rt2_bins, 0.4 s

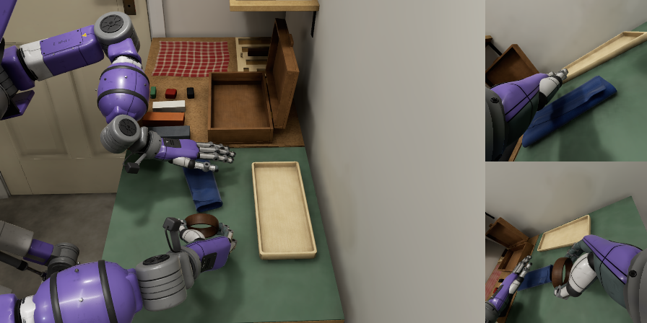R 600 -193 938, -26 89 -38, 92 11 -36, 65, tips 15 10 124, 21 88 125, 5 90 125, -12 84 122. L 576 28 862, 29 5 -96, -93 -24 -29, 30, tips 56 -103 75, 27 -143 97, 4 -153 102, -18 -145 97. Base. Camera 649 -789 1634, 4 75 -66, 100 -4 2

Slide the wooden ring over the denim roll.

0 128 128 128 128 128 128 121 128 128 128 128 128 128 128 128 128 128 128 128 127 139 159 126 175 126 178 128 127 128 128 128 128 128 128 128 128 128 128 128 128 128
